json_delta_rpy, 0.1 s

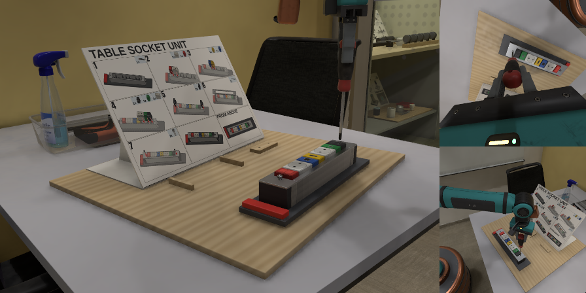R 761 -106 248, 1 0 -100, -90 43 -1, 31. Camera 61 414 335, 90 -32 -30, -35 -94 -3

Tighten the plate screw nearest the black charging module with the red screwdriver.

{"arm": {"position": {"x": -0.2, "y": -0.1, "z": -1.0}, "rotation": {"roll": 0.1, "pitch": 0.0, "yaw": 10.1}, "grip": 0.00}}
